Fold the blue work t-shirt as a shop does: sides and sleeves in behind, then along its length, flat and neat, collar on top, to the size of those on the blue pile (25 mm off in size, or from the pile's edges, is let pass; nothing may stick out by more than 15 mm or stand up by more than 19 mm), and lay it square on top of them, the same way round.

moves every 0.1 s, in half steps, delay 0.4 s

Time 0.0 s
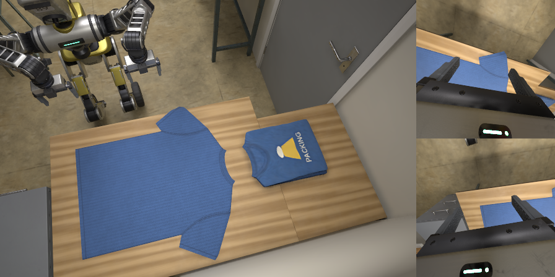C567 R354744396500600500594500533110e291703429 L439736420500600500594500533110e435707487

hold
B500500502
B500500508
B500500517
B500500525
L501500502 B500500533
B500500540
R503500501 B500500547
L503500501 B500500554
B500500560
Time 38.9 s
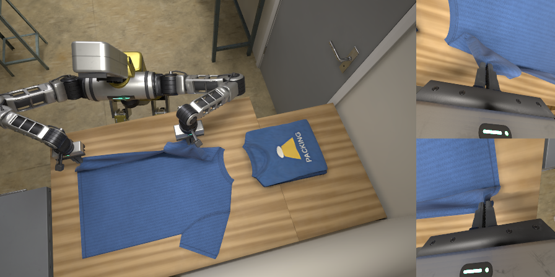C567 R366782341502600491403500476003e300729377 L487763358502600491403499476004e533734411

L497506532508500503500
L496508530508500503500
L497508528507500501500
L497508523507500501500
L497506519
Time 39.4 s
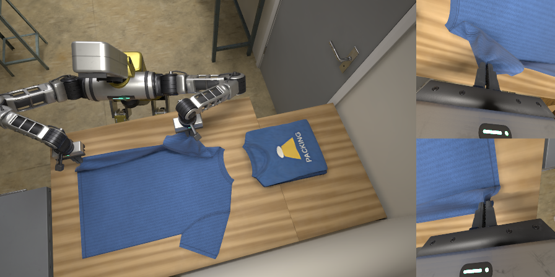C567 R366782341502600491403500476003e300729377 L485764367501600498403500476004e534736413

L499504512
L500502504502500499500
hold
hold
hold
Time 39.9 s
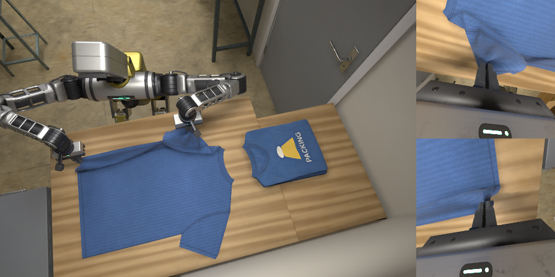C567 R366782341502600491403500476003e300729377 L485766374499600503403500476004e535739416

hold
R499504498505500502500 L495500498
R500508496510500502500 L488500497
R499512494514500503500 L483500496
R499514494517500504500 L481498495
R499514492518500505500 L481500495e493480494
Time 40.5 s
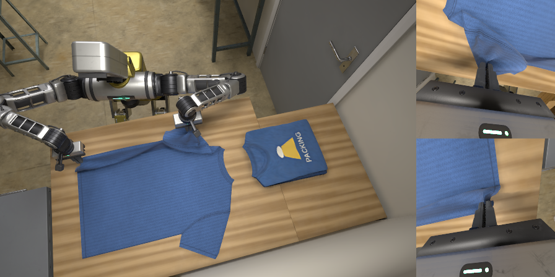C567 R366782341502600493403500476003e300729376 L484766374499600503403500476004e535739415

R499514492518500505500 L481500495
R498512495515500504500 L483498496499500503500
R498510496511500504500 L485500496
R499504498505500502500
L497500499
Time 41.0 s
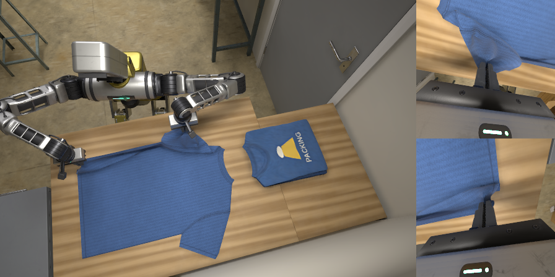C567 R366785339499600506403500476003e304729372 L480766373500600504403501476004e534735413

R500500500
hold
hold
B491500500
B477500500
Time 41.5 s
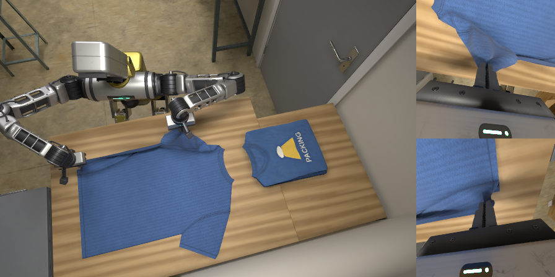C567 R366787338497599513403500476003e306730369 L477766372499600503403499476004e533733412

B463500500
B458500500
B463500500
B478500500
hold
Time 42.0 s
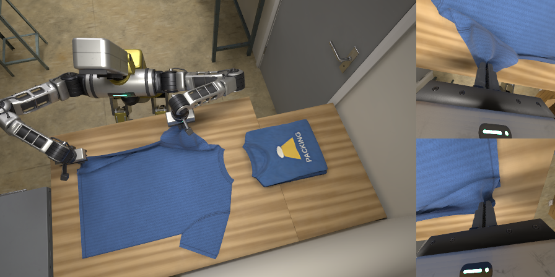C567 R365787347497599513403500476003e306730378 L477766381499600503403499476004e532733421

L500502496502500499500
hold
hold
hold
hold
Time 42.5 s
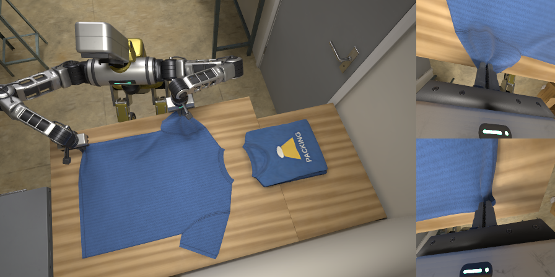C567 R365787357497599513403500476003e305730389 L476766391499600503403499476004e532733432

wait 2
R501502497503500501500 L502504495504500500500
R503502497507500501500 L502508490510500502500
R502504495510500502500 L505510487512500501500
R502504495510500502500 L504512485512500501500
R504504494512500501500 L505514482512500503500
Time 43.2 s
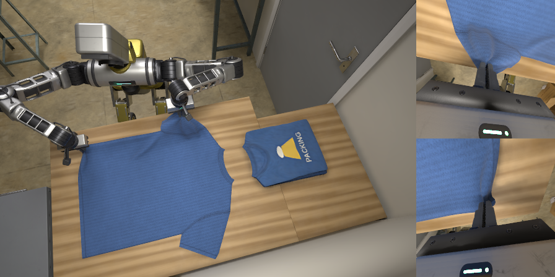C567 R365787357496599514403500476003e306730387 L476766391499600505403500476004e531733430

R506504493512500503500 L506514480515500504500
R505504491512500503500 L510514478515500504500
R505506491512500503500 L509516476514500503500
R505506491512500503500 L508516474514500503500
R506504489512500503500 L510516472515500504500
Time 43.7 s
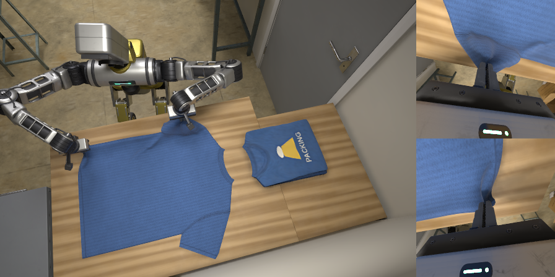C567 R366788355495597523403500476003e309731385 L477769387496599516403500476004e530733427

R506504489512500503500 L510514472515500504500
R506504489512500503500 L510514474514500503500
R506504489510500502500 L510514474512500503500
R506504489510500502500 L510512474512500501500
R504502489508500503500 L509510476510500502500
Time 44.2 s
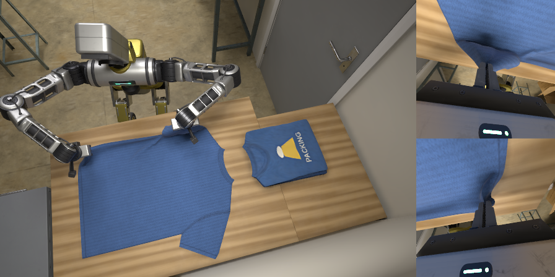C567 R367789353491593535403500476003e316732379 L480774379492595531403500476004e528732419

R504502489507500501500 L507510477508500503500
R505502491507500501500 L506508480507500501500
R503502492 L506506484506500499500
R500502496503500501500 L505504491
Le497494499
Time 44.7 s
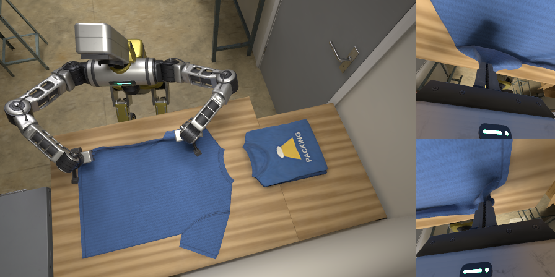C567 R369790350489590543403500476003e321734375 L483777373490591541403500476004e525733413

hold
hold
L500500500501500502500
hold
hold
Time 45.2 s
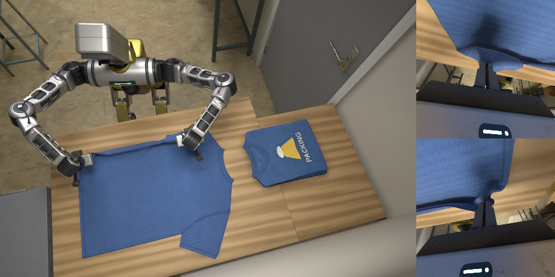C567 R369790348489588546403500476003e324735374 L484778370490589544403500476004e523732410

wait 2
B504500500
B516500500
B531500500
L500502496502500499500 B539500500
B536500500
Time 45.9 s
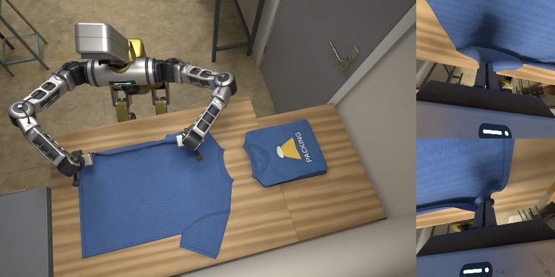C567 R369790348489588546403500476003e324735373 L484778370489589544403500476004e523732409

B524500499
hold
hold
hold
hold
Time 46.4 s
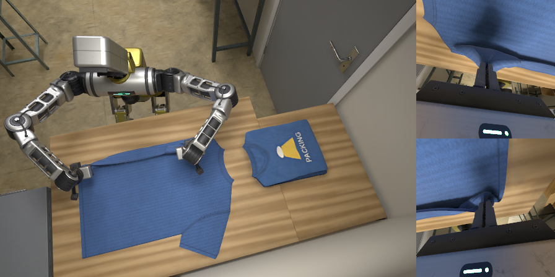C567 R370790332489588546403500476003e325735356 L485778353489589545403500476004e524732392

hold
hold
R501502497503500501500 L503506492503500501500
R501504493 L505510482
R501504488505500502500 L507514475504500500500
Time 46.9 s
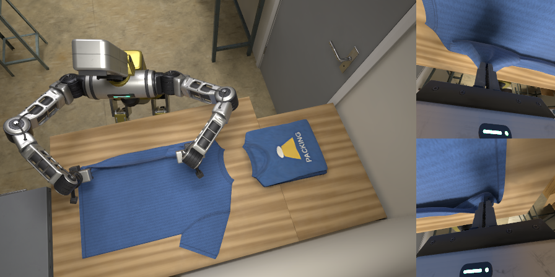C567 R370790332489588546403500476003e325735357 L485778353489589544403500476004e524732392

R501504488505500502500 L506516473504500500500
R503506488505500502500 L507520471505500502500
R501506488507500501500 L511520469505500502500
R501508488 L510522467505500502500
R503508486504500500500e523502492 L509522466506500499500
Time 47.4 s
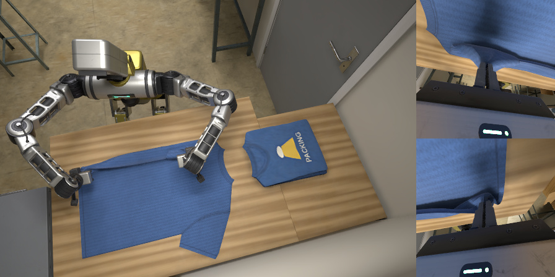C567 R370791329488586549403500476003e328736355 L486781348489587547403500476004e522733388

R503508486505500502500e527498492 L508522464504500500500
R501506487e523500492 L509524466504500500500
R501508488503500501500e517504495 L508524468504500500500
R501508488 L506522469503500501500
R500508491503498501500 L507520471503500501500
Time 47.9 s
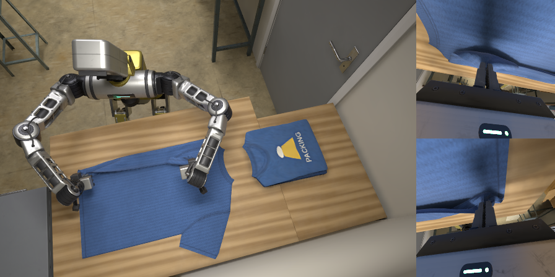C567 R371793326487583554403500477003e334738353 L488786339487584552403500476004e516736379

R499506492 L507518475
R501506493 L505516481502500499500
R502504495 L504512483
hold
L501502497
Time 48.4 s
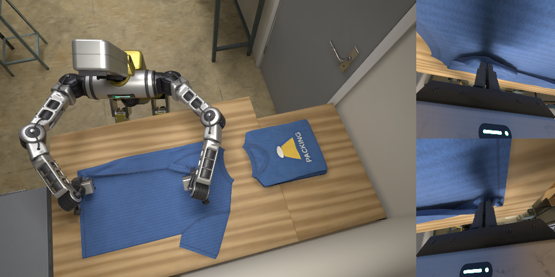C567 R371795323486582555403500476003e338740351 L490792331486582555403500476004e509740371

L500500500
R500502500
hold
hold
L500500500501500502500
R499500498
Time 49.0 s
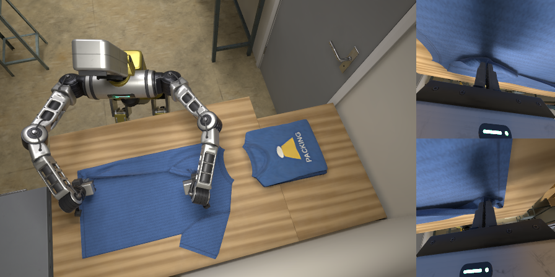C567 R371796322486582555403500476003e339740351 L491794328487582555403500476004e507742369

R500502496 L500504496500500500500
R500504491 L502506490
R500506489 L504510489497500499500
R501508487500502500500 L504510489
R501508487 L503510488497500499500
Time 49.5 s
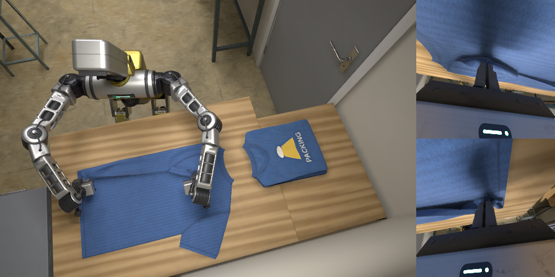C567 R371796322486582555403500476003e339740351 L491794328486582556403500476004e507742369

R501508487 L501510488
R500506489497500499500 L502508490497500499500
R501504493 L501506493
hold
hold
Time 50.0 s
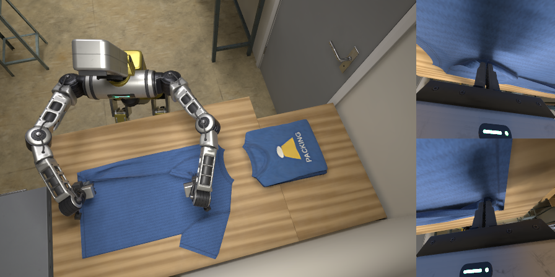C567 R372798319487582556403500477003e342743349 L492797325487583554403500476004e504744367

hold
R497500499500500500506 L502500499500500500510
R497500497500500500515 L502502499498502501515
R495500498
R495500498498498501511 L499500498497500499510
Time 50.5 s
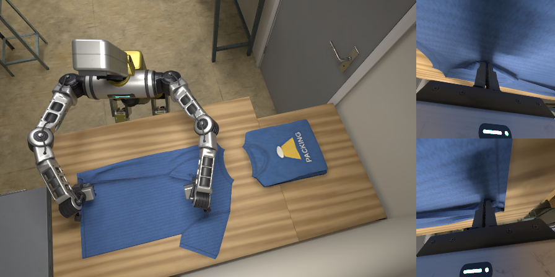C567 R372798318487583555403500477003e343743349 L492798324487584553403500476004e504744366

R497500497
R497500497497500499511 L501500497498500501511
R496500495 L501500497498500501500
R496500495497500499515 L501500497497500499515
R498498495497500499500 L502498495
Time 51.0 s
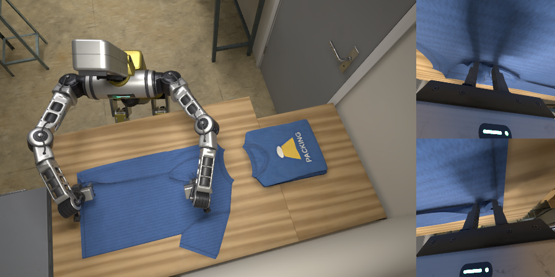C567 R371798317486583554403500476029e342743349 L492798324487584552403500477029e504744367

R496496491496500500512 L502498495497500499513
R495496489496500500500 L503498492495500498500
R498494490495500498503 L504496489495500498500
R500494489495500498500 L501494488495500498500
R501492488495500498500 L501492488493500499500
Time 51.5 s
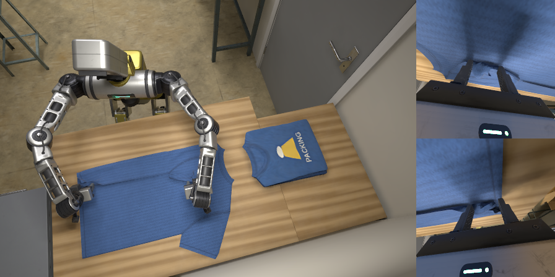C567 R370798315487585552403500476067e342743350 L492798323488585550403500477068e504744367

R503490488493500499500 L501490488493500499500
R503488488490500498500 L503488488491500500503
R503484486488500497500 L503484486488500499500
R503480486488500497500 L504480485488500497500
R504478485486500497500 L504478485487500495500
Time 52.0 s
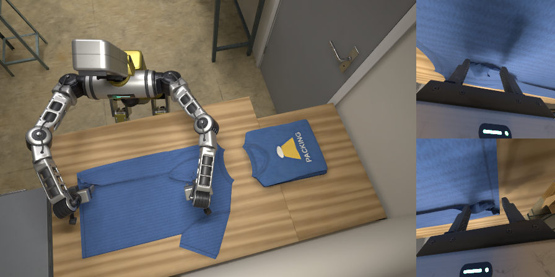C567 R369796313489587548403500476070e342742350 L493796320489588546403500477068e504743367

R504476483483500496500 L504476483485500496500
R504472483483500496500 L505474482485500496500
R505470482482500495500 L505470481483500496500
R505468481481500495500 L505468481481500497500
R504468483481500495500 L504468483483500496500
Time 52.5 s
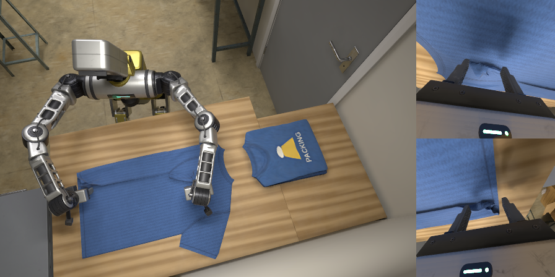C567 R370790308491593535403500476070e340737352 L494790315492594534403500477071e505739369

R504480489 L501480488490500498500
hold
R499502498500500500500
R500500500
R501500502500502500496 L501500502497500499495
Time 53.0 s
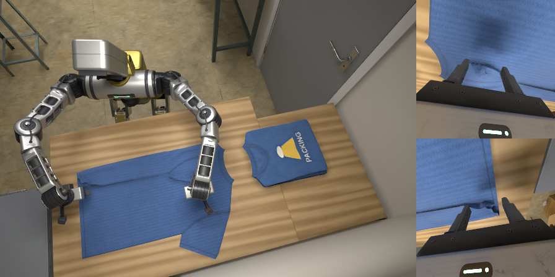C567 R372783304495598520403500476070e337731354 L495783311495598521403500477071e506734371

R500500511496508500500 L497502514e516486521
R501500522492514501496 L495500528495500498495e532484534
R501500528492520501500 L492500536490500498500e543488543
R502502530490522502494 L491502539490500498494
R504504533489524500500 L490502542490500498500
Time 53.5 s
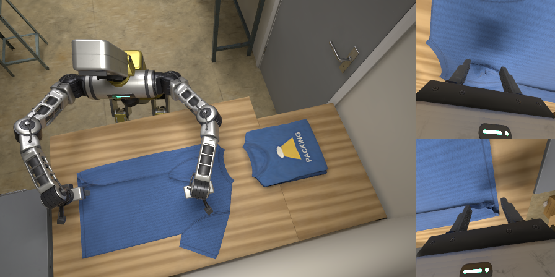C567 R372783304495598520403500477066e337731354 L495783311495598519403500477066e506734372

R504502535489526500495e466478526 L489502544490498498494
R503504536489526500500e470478526 L488504547490498498500
R503506536489526500494 L488506547490500498495
R504508535490528498500 L489506544491500500500
R506508534490528498495 L491506543491500500496
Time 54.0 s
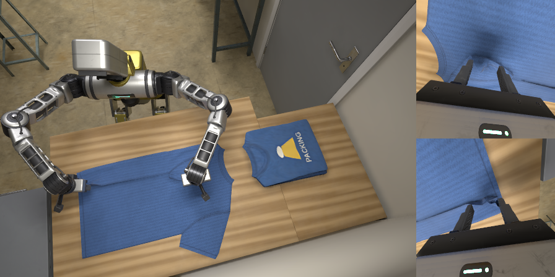C567 R372783312497599511400498497051e327727359 L493783322498599511403500477049e516731383

R506510534493526499500 L492508541493500499500
R505512533496526500495 L490510537495500498500
R506516530496526500500 L491514534495500498500
R509520531495524498495 L492520532496500500496
R510524528497524497500 L493526529
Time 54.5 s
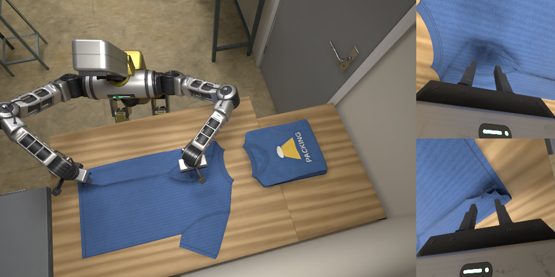C567 R374785322500600501403499523040e319723366 L490785334500600501403500476040e525732395

R509528525497522499500 L494532527497500499500e510510518
R509528520497518499500 L495532519
R506526515499512498500 L497528514
R502522505500506500500 L499526507
R501520502500502500497 L499522503
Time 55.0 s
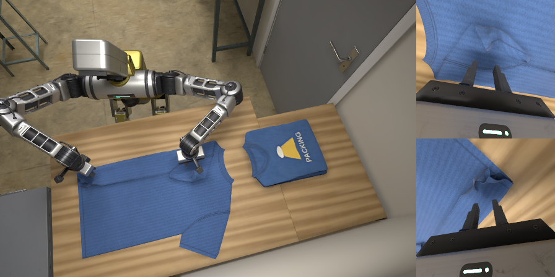C567 R376792331501600497412502547030e315721369 L487791343501600497403500476036e531737403

R498516501500500500497 L500516500
R497514499 L500514500
R499512498 L500514500
R499512498 L502512499
R499510498 L502510499e504512498
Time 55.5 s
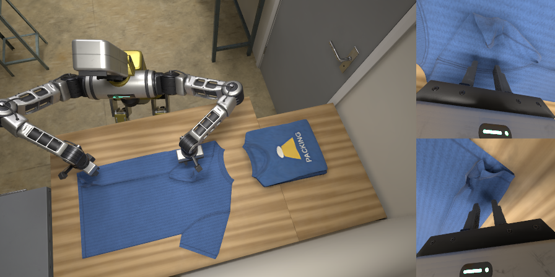C567 R377797333501600496415503552027e315722368 L487797345501600496403500476036e531739404

R499508498 L499508498e504514498
hold
L500500500500500500497
hold
hold
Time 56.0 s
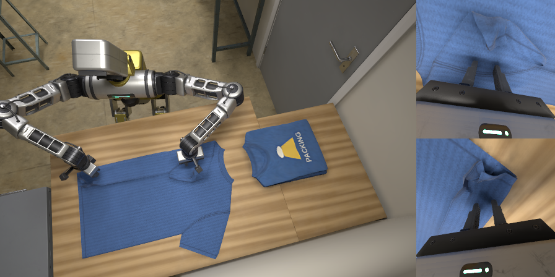C567 R376800332501600496415503552027e315724367 L487801345501600497403500476036e532741403

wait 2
R498500496 L501500493
R495500493 L503500486500500500503
R493502490 L503500481
R493502488 L505500481
R493500488 L506500478500500500497
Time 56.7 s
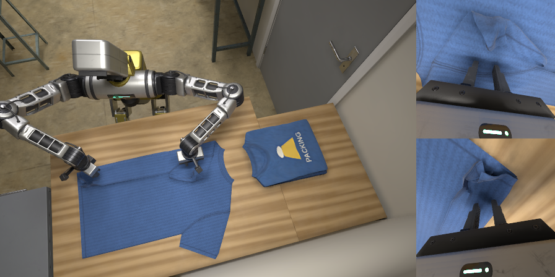C567 R376800332501600496415503552027e315724367 L487801345501600497403500476033e532741403

R492500486 L505500476
R492500486 L504500474
R491500484 L505500472
R491500484 L507500471
R489502485e504498498 L506500469
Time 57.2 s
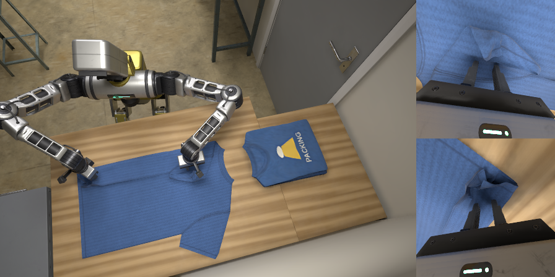C567 R374801329501600496415503552027e315725367 L488801339501600497403500476033e530740399

R488502483 L506500469
R490500482500500500500 L507500471
R491500484 L505500472
R491500484 L505500472
R491500484 L505500472
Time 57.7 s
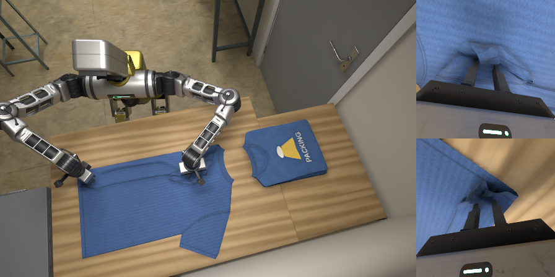C567 R372801324501600496415503552027e315725367 L490801331501600497403500476033e527739394

R492500486 L506500473
R493500488 L505500476
R493500488 L505500481
R493500490 L504500483
R495502493 L503500486
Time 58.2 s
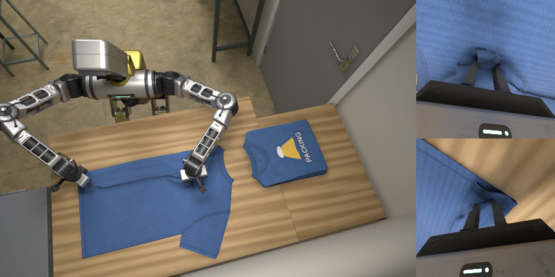C567 R369801320501600497415503552027e315726366 L491801323501600497403500476033e524739389

R498502495 L502500490
hold
R500500500501498502500
hold
R500500500500500500500
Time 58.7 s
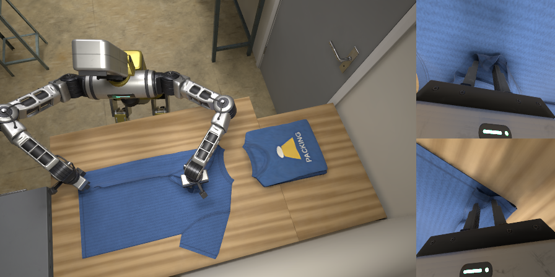C567 R368801318501600496415503552027e315727366 L492801319501600497403500476033e522739386

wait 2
R498500496 L500498500
R497500493 L500494500498502501500
R493500490 L500490500
R493500488 L500488500
R492498486 L500488500500502500500
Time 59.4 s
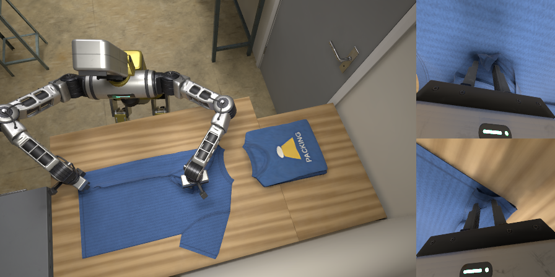C567 R368801318501600497414502552027e315727366 L492801319501600497403500476033e522739386

R494498485500498500500 L500488500
R494498485 L501488502502504499500
R492498486500498500500 L501488502501506497500e496488502
R493498488 L499488503499506498500
R495498489499498498500 L498486501500506500500
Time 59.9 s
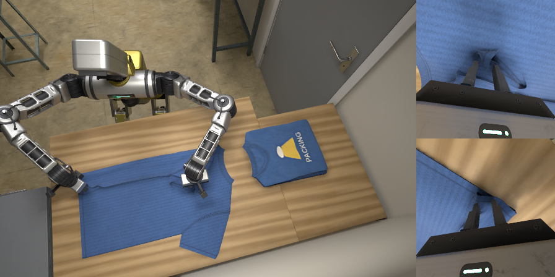C567 R366801315501600497414502552027e315728365 L492798319500600496403500478033e523738387

R497496493500496500500 L501488502500506500500
R498496495500496500500 L499488503500508500500
R498494496500494500500 L501488506500512500500
R498492496498492501500 L499486507500518500497
R501490497498492501500 L498486510500522500500
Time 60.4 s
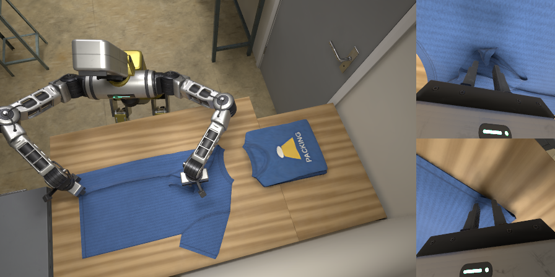C567 R364800312501600497413503550027e315729364 L492795320501600496402500482033e522736387

R501490497498490501500 L499486513502526499500
R499488498500488500500 L500488515501530497500
R499486498500486500503 L498488516499532498495
R499486498497486499500 L496488517499534498500
R499486498497484499500 L498488516502536499497
